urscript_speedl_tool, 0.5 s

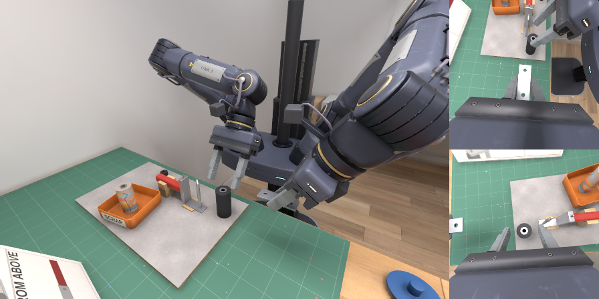R -14 283 400, -31 85 -42, -80 0 61, 60. L 90 258 296, -47 82 33, 57 0 82, 25. Base. Camera 396, -2 45 89, 100 4 0

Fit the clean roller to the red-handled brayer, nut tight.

speedl(in_tool([-0.034, -0.001, 0.079, 0.00, 0.00, 0.00]), a=5) # right
rq_move(116) # right
speedl(in_tool([0.000, 0.000, 0.000, 0.00, 0.00, 0.00]), a=5) # left
rq_move(255) # left
set_base([0.000, 0.000, 0.000])
